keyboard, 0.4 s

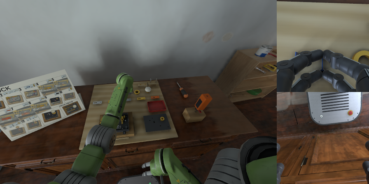R 101 718 83, 0 100 0, -100 0 -3, 126, tips 18 -74 147, 18 74 147, -18 74 147, -18 -74 147. L -90 607 573, -6 87 49, 99 0 12, 0, tips 18 6 146, 18 -7 146, -18 -8 147, -18 7 147. Base. Camera 1603, 0 73 68, 100 0 0

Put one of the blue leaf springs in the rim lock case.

L> d1 r29 s3
